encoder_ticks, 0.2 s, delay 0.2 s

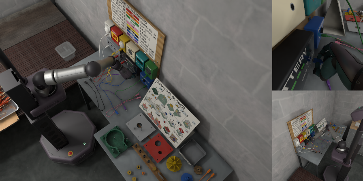R joints 33 76 43 85 57 -64 -6, 680 -157 37, 57 -3 -82, -3 -100 2, 4, tips 16 33 106, 18 60 109, 7 45 63, -10 43 56, -22 42 50. Torso joints 755. Base. Camera 27 -1000 1634, 32 39 -87, 79 -61 1
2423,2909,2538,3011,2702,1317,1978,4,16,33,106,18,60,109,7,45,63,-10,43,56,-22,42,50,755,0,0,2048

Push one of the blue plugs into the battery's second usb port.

2411,2916,2541,2983,2716,1316,1962,0,20,54,94,23,38,93,7,44,63,-10,43,56,-21,42,51,755,0,0,2048
